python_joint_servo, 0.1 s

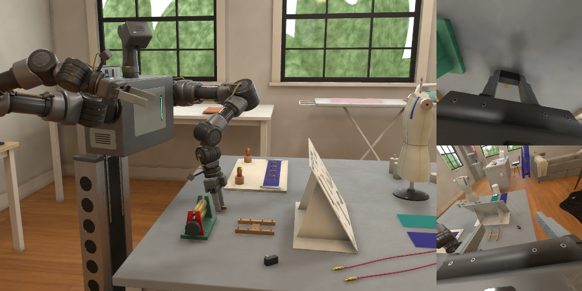R joints 69 114 -35 142 -35 7 -58, 395 -403 1190, 87 37 -32, 39 -92 2, 110. L joints 95 -6 -122 113 -65 -18 36, 409 32 737, 21 3 -98, -16 99 0, 39. Torso joints 644. Camera 1074 -1392 1326, -41 88 -22, 91 42 -1
right.servo_j([1.211, 1.990, -0.607, 2.482, -0.608, 0.116, -1.012])
right.gripper.move(0.110)
left.servo_j([1.656, -0.105, -2.137, 1.976, -1.131, -0.307, 0.635])
left.gripper.move(0.039)
torso.move(0.644)

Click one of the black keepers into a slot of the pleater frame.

right.servo_j([1.212, 1.991, -0.608, 2.483, -0.608, 0.116, -1.013])
left.servo_j([1.682, -0.098, -2.115, 2.000, -1.139, -0.290, 0.659])
left.gripper.move(0.027)
